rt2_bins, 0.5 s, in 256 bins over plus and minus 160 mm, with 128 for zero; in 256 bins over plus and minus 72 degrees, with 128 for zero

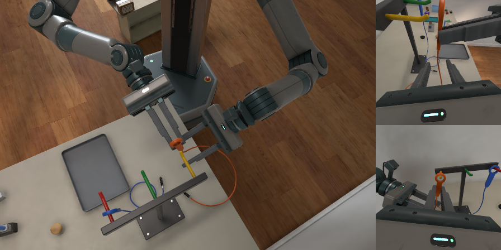R 735 250 279, 59 76 -26, 72 -65 -26, 15. L 727 263 184, 56 -60 -58, -61 -77 20, 52. Camera 969 312 889, -43 -8 -90, -32 94 7

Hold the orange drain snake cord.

0 128 128 128 128 128 128 255 129 127 128 128 128 128 231
